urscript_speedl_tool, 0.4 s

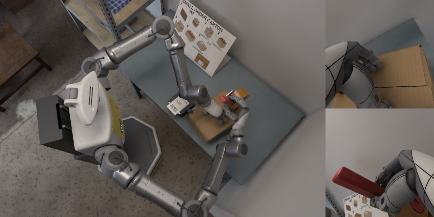R 240 1050 386, -48 16 86, 79 -35 51, 17, tips 15 29 135, 25 60 135, 6 64 135, -11 66 129. L 184 1242 352, 1 100 -1, -87 2 49, 76, tips 11 -6 134, 25 -97 136, 6 -99 136, -11 -97 132. Base. Camera 1374, -7 95 32, 100 7 0

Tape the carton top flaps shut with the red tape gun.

speedl(in_tool([0.011, -0.027, 0.000, 0.00, 0.00, 0.00]), a=5) # right
rq_move(250) # right
set_thumb([0.003, -0.002, -0.001]) # right
set_index([0.000, 0.000, 0.000]) # right
set_middle([0.000, 0.000, 0.000]) # right
set_ring([0.000, 0.000, 0.000]) # right
speedl(in_tool([-0.022, 0.108, -0.059, 0.00, 0.00, 0.00]), a=5) # left
rq_move(65) # left
set_thumb([0.000, 0.000, 0.000]) # left
set_index([0.000, 0.000, 0.000]) # left
set_middle([0.000, 0.005, 0.000]) # left
set_ring([0.000, 0.000, 0.000]) # left
set_base([0.000, 0.000, 0.000])
